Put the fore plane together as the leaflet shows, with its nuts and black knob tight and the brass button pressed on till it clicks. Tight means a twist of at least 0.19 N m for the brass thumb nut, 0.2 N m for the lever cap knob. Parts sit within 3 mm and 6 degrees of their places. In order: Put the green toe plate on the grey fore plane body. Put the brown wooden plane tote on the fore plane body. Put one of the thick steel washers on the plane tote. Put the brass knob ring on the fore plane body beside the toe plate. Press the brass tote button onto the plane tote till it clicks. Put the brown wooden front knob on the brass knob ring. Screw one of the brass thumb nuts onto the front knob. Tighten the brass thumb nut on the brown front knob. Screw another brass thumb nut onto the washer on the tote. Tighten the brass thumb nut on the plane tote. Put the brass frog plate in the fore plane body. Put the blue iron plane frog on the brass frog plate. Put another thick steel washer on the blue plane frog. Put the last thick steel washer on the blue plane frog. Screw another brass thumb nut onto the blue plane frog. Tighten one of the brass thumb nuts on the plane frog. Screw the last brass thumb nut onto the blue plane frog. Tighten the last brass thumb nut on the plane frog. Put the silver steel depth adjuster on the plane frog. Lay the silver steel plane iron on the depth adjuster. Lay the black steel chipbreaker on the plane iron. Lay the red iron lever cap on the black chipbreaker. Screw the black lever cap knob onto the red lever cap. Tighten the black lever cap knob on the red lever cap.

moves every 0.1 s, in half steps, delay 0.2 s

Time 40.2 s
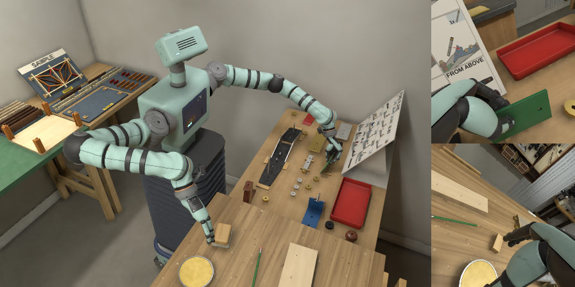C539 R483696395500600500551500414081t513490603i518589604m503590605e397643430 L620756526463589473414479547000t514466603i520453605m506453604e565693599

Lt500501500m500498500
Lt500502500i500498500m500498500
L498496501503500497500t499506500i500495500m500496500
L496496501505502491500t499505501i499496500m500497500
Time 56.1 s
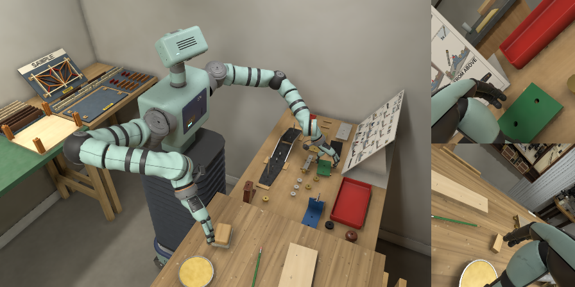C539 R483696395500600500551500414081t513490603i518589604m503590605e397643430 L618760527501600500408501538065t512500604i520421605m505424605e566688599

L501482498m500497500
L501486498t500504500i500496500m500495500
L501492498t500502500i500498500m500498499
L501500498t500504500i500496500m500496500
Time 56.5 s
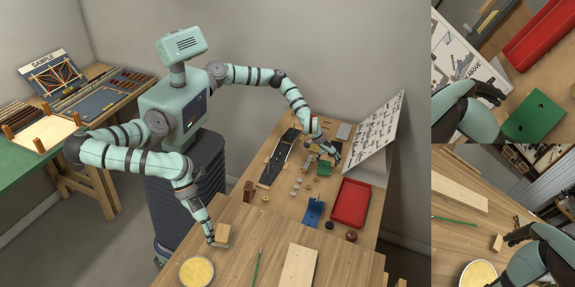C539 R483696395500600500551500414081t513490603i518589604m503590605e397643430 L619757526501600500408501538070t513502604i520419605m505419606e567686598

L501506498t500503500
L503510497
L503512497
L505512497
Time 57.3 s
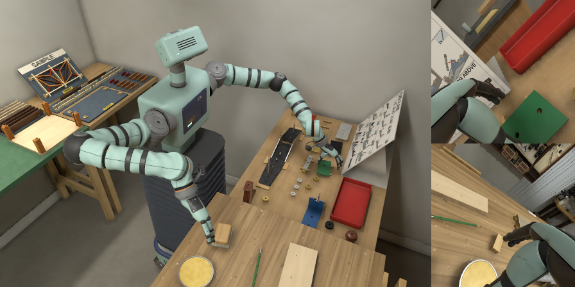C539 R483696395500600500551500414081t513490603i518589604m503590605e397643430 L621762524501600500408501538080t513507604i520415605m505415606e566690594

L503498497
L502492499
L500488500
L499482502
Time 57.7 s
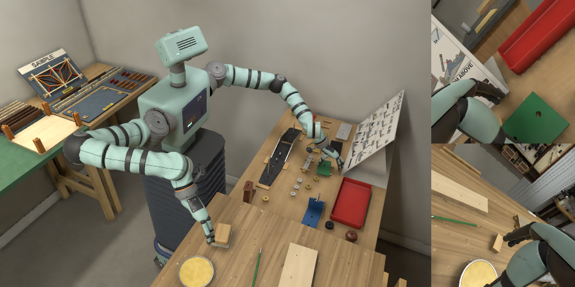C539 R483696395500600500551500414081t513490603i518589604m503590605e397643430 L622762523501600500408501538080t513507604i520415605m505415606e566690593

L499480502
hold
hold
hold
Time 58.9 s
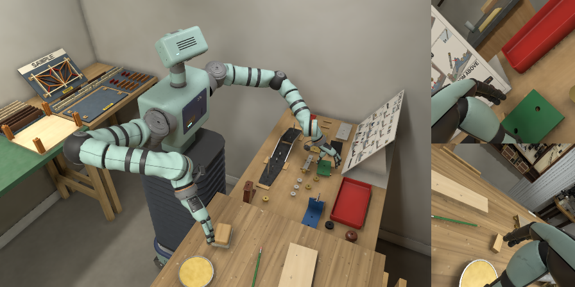C539 R482696395500600500551500414081t513490603i518589604m503590605e397644430 L618760526501600499406501534067t513499606i520420606m505418606e567688597

L499512502t500503500i499500500m500500499
L499512502t500498501i500502500m500502500
L498508501t500502499i500499499m500501500
Lt500501500i500499500
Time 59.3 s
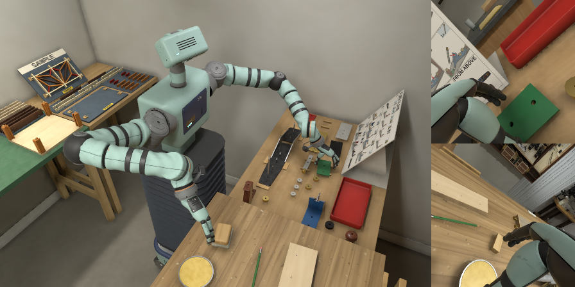C539 R483696395500600500551500414081t513490603i518589604m503590605e397644430 L617763526501600499406501534070t513502606i520419606m505419605e566690597

L499498502t500498500i500501500m500503500
Lt500495501i500503501m500504500
Lt500491501i500505501m500505500
Lt500492501m500504500
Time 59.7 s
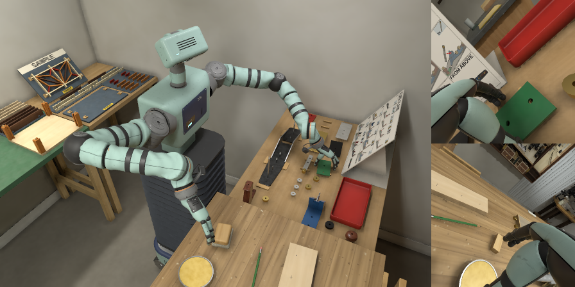C539 R482696395500600500551500414081t513490603i518589604m503590605e397644430 L617764526501600499406501534069t513502606i520419606m506421605e566690597

Lt500494500i500503500m500503500
Lt500495500m500502500
Li500502500m500502500
Li500502500m500503500
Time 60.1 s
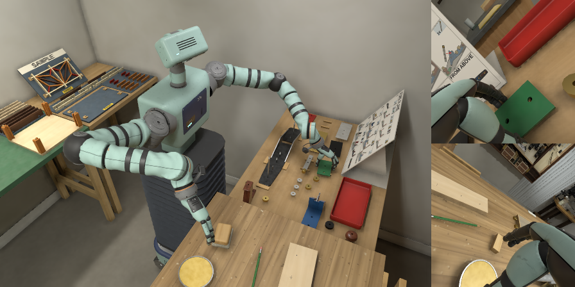C539 R483696395500600500551500414081t513490603i518589604m503590605e397644430 L617764526501600499406501534057t513494606i520424606m506425605e566690597

Lt500497500
hold
Lm500503500
Lt500496500
Lt500493499i500502499m500504499
Lt501488499i500505500m500507499
Lt501487499
L499494502t500485498i500508500m500510499
L499490502
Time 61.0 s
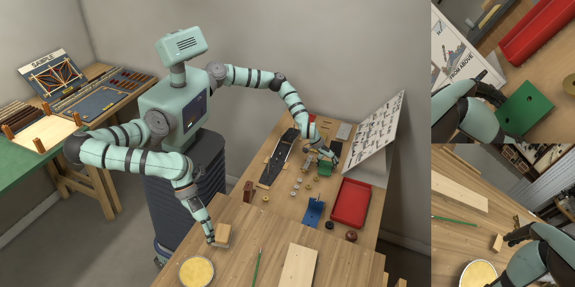C539 R483696395500600500551500414081t513490603i518589604m503590605e397644430 L617764526501600499406501534054t513492606i520426606m506426605e566690597

L497486503
L497484503t501483498i499509499m499511498
hold
hold
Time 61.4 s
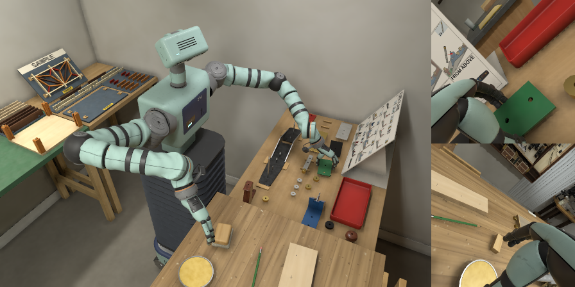C539 R483696395500600500551500414081t513490603i518589604m503590605e397644430 L617763526501600499406501534053t513493605i520427606m506427605e566689598

L499496502
hold
L498494501
L495486509
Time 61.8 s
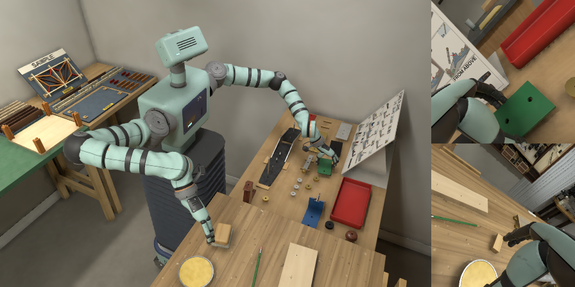C539 R483696395500600500551500414081t513490603i518589604m503590605e397644430 L617762526501600499406501534053t513494605i520428605m505428605e566689597

L495478519
L492478529500502500500
L489480538
L484476556500504500500
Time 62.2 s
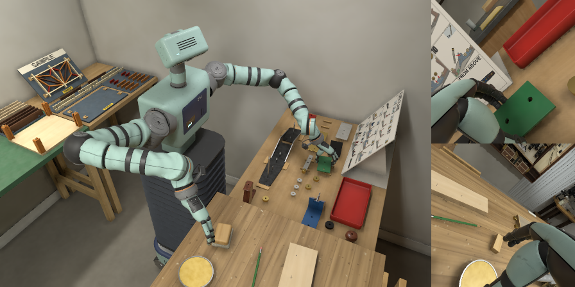C539 R483696395500600500551500414081t513490603i518589604m503590605e397644430 L616759529501600499406502534053t513494605i520428605m505428605e566687602

L481472574500506500500
L475466595499506502500
L471460610501506502500t500481498i500507500m500509499
L469458618502508501500
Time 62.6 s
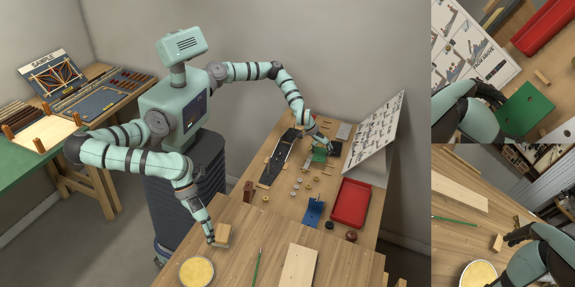C539 R483696395500600500551500414081t513490603i518589604m503590605e397644430 L611752548501600499408502538053t513494605i519428605m505428605e563680618

L467460617500508500500
L469462610499506502500
L474464599501506502500
L478468585501506502500
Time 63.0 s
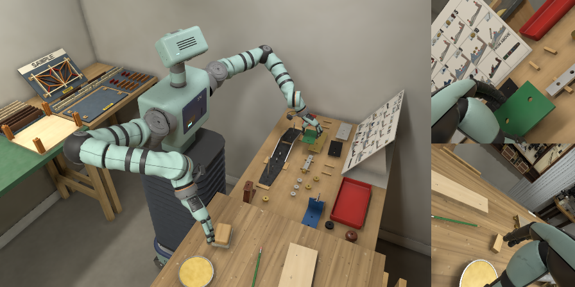C539 R482696395500600500551500414081t513490603i518589604m503590605e397644430 L605745570502600499410502543053t513493605i520428605m505428605e551668639

L479474573499506502500
L483482562
L486492548500502500500
L492504529
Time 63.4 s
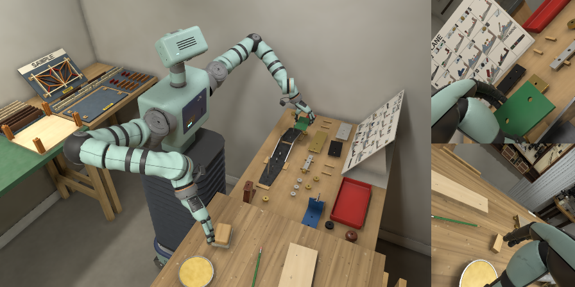C539 R483696395500600500551500414081t513490603i518589604m503590605e397644429 L600740586501600499411502546053t513493605i520428605m505428605e540659648

L496510513
hold
hold
hold
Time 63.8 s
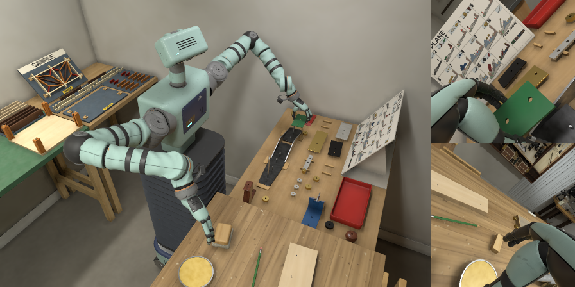C539 R483696395500600500551500414081t513490603i518589604m503590605e397644429 L600742590501600499412501547053t513493605i520428605m505428605e538659649

hold
hold
L484500504498502501500
L471502506495502503500
L467502507495500503500
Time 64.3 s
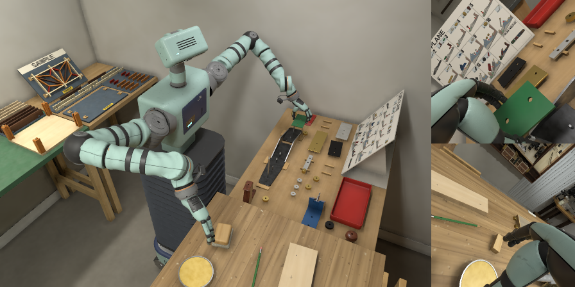C539 R483696395500600500551500414081t513490603i518589604m503590605e397644429 L598742590501600499412501547053t513493605i520428605m505428605e538658650

L467504505495500503500
L480506505
L493508502
L498506499
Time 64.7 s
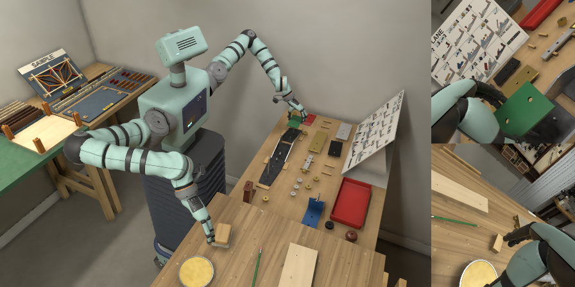C539 R482696395500600500551500414081t513490603i518589604m503590605e397644429 L592744591499600495412501547053t513493605i520428605m505428605e535657651

L498502499
hold
hold
L498496499
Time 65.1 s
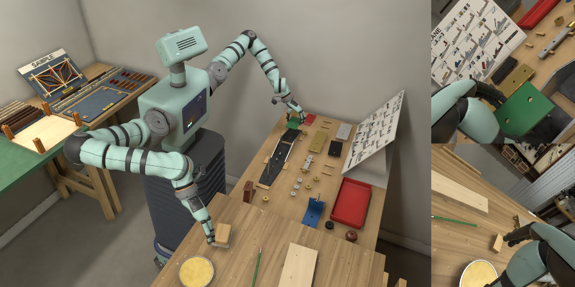C539 R483696395500600500551500414081t513490603i518589604m503590605e397644429 L592745591499600495412501547053t513493605i520428605m505428605e536658651

L500498500499500498500
L500502500
L498504501
L498504501
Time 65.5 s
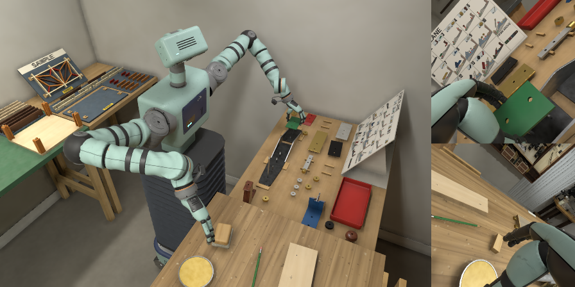C539 R483696395500600500551500414081t513490603i518589604m503590605e397644429 L593746591500600495412502547053t513493605i520428605m505428605e536658651

L498504501
hold
L498498499
hold
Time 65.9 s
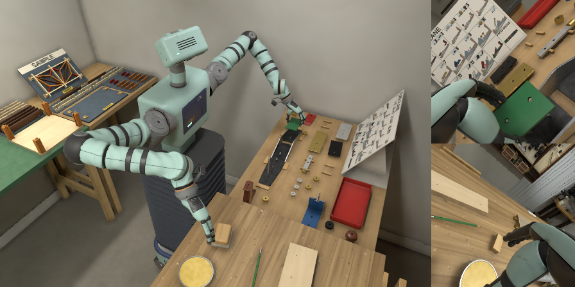C539 R483696395500600500551500414081t513490603i518589604m503590605e397644429 L593747591500600495412502547053t513493605i520428605m505428605e536659651

hold
hold
hold
L501498498511498505500t500482498i499508500m501510498
L499500496522498510500
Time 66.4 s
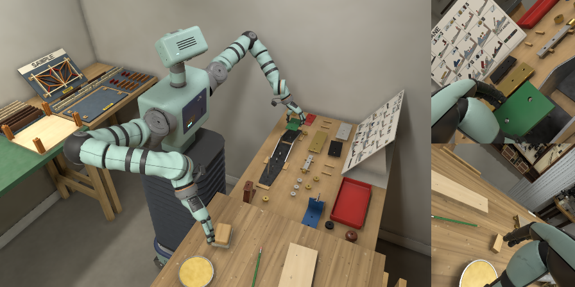C539 R483696395500600500551500414081t513490603i518589604m503590605e397644429 L593748591500600495412502547053t513493605i520428605m505428605e536659651

L497500495519502507500
L499500498510502503500
L498502499504500501500
L498506501500500500500
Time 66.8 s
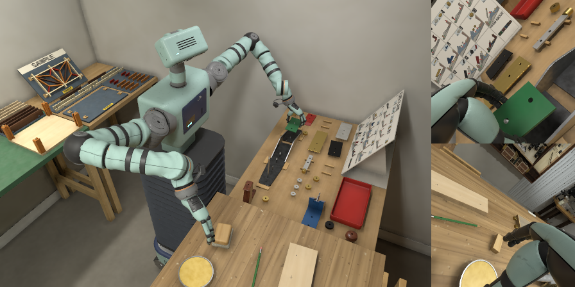C539 R483696395500600500551500414081t513490603i518589604m503590605e397644429 L593748591495600507412492547053t512493605i519428606m506428605e540661649

L498510501492500498500
L497512503491498495500
L495516503501500488500
L494520500512502480500
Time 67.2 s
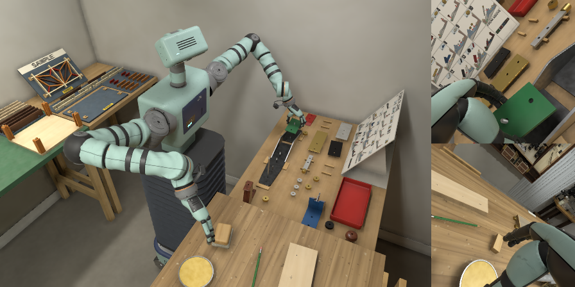C539 R483696395500600500551500414081t513490603i518589604m503590605e397644429 L593751591495600504412494547053t512493605i519428606m506428605e540662649

L494520498508500486500t502482498m499510498e513516491
L496520499504500495500
L498518499
L498514501
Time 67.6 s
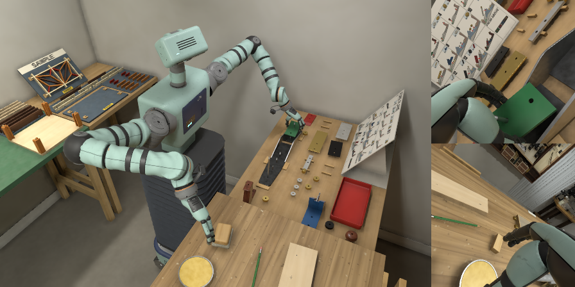C539 R483696395500600500551500414081t513490603i518589604m503590605e397643429 L592756591505599509412500547053t512493605i519428606m506428605e542665647

L498508501
L498506501t502486499i500506500m500508499
Lt500495500i500502500m500503500
Lt500501500i500499500m500499500
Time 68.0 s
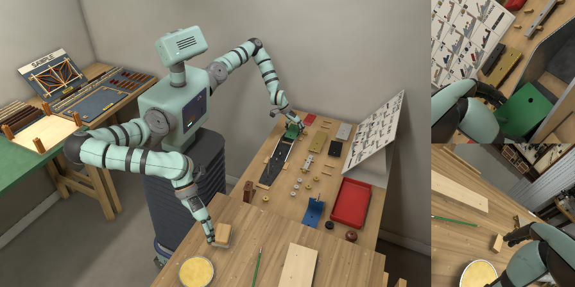C539 R483696395500600500551500414081t513490603i518589604m503590605e397643429 L592760591505599510412500547053t512493605i519428606m506428604e543667647

Li500499500m500499500
Lt500502500i500498500m500498500
Lt500503500i500497500m500498500
Lt500504500i500495500m500496500
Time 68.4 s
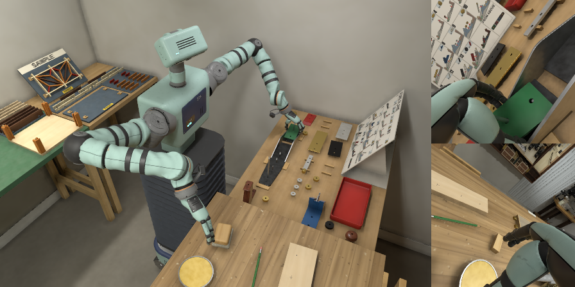C539 R483696395500600500551500414081t513490603i518589604m503590605e397644429 L592760591505599509412500547056t512495605i519427606m506426605e543667647

Li501494500
hold
Lt500502500i501499500
Li500501500m500499500
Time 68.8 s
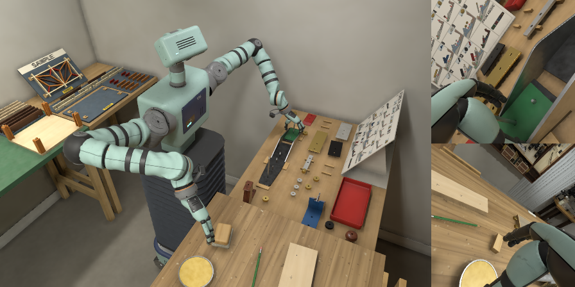C539 R483696395500600500551500414081t513490603i518589604m503590605e397644429 L592760591505599510412500547064t512498605i519421606m506422605e543667647

hold
hold
hold
L498484499
L498470499
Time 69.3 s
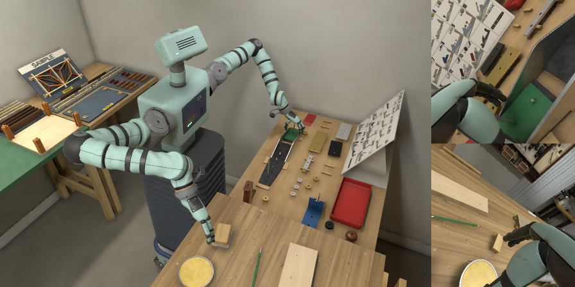C539 R483696395500600500551500414081t513490603i518589604m503590605e397644429 L592759591505599510412500547065t512500605i519422606m506422605e543667647

L499456502
L498446501
L497442497
L494444490t500499500i501502500m499504501
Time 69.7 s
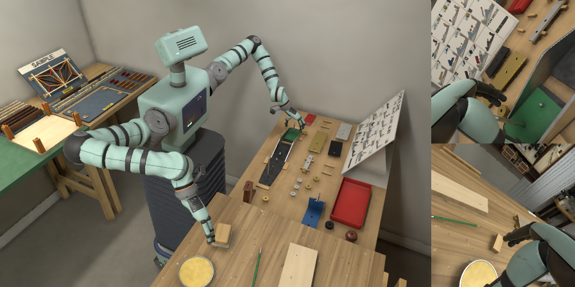C539 R483696395500600500551500414081t513490603i518589604m503590605e397644429 L592751591505599510412500547065t512500605i519422606m506422605e540662649

L490462468t500493500i501507500m499506501
L485484442t500490500i500510500
L483498427t500491500i500504500m500505500
L482504424t500497500i500504500m500505500
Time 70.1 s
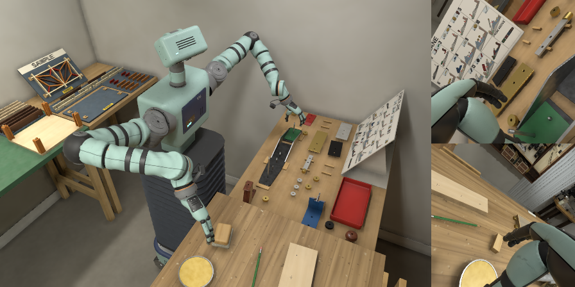C539 R482696395500600500551500414081t513490603i518589604m503590605e397644429 L590743581505599510412500547052t512493605i520430606m505427606e541660648

L482504431t500497500i500502500m500505500
L483502441t500499500m500501500e538524463
L486500453t501492499i500505499m500503499e530514467
L488500463t500500499i500501500m500501500e522516473
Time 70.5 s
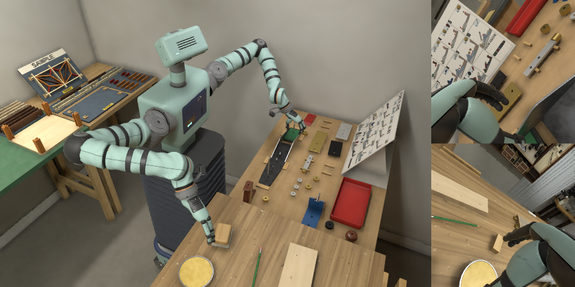C539 R483696395500600500551500414081t513490603i518589604m503590605e397643429 L587745568505599510412500547046t512490605i520432606m505431605e550667640

L491500474t501493499i500504499m500505499
L494500484t500503500i500498500m501500500
Lm500499500
hold
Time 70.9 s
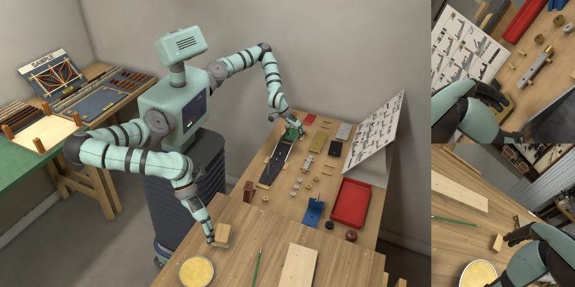C539 R483696395500600500551500414081t513490603i518589604m503590605e397643429 L586745561505599510412500547038t513486604i520435605m505434605e553670636

hold
hold
R498496501 L499496502
R498488501e502490501 L500488500
R498474501e501476502 L498476499e494496507
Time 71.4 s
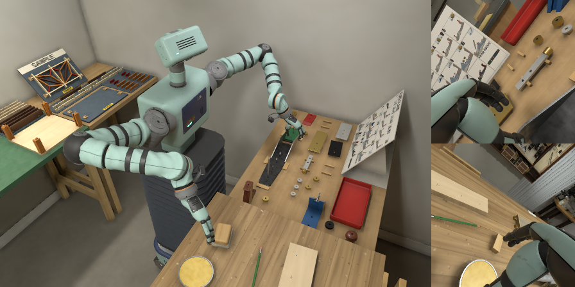C539 R482696395500600500551500414081t513490603i518589604m503590605e397643429 L586745561505599510412500547044t513489604i520432605m505432605e553670636

R497462503e499464502 L498462501499500498500e491492510
R497450503e500458500 L497452503e489482509
R497446503e500458500 L497446503e490474507
R498456501e499466498 L498456501e493476502
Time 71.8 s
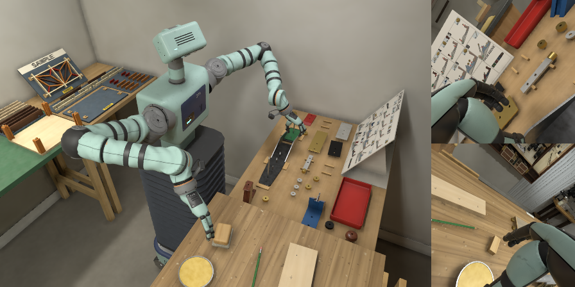C539 R482688395500600500551500414081t513490603i518589604m503590605e397636430 L586737561506599509412501547044t513489604i520432605m505432605e551667637

R500462500e499470496 L500462500e496478501
R500464500e499468496 L500464500e496476501
R500464500e499466496 L500464500e496474501
R499458502e499464498 L499458502500500500500e496472501
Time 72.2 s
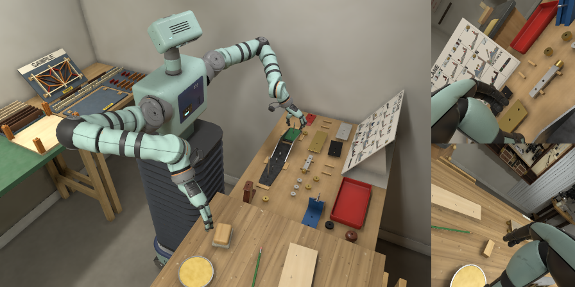C539 R482679395500600500551500414081t513490603i518589604m503590605e397628430 L586728561506599509412501547044t513489604i520432605m505432605e550661638

R497460503e499468498 L497462503e495474503
R497464503e499470496 L498466501e496478501
R499462502e499468496 L499462502e496476501
R500460500e501466496 L499460502e495474503
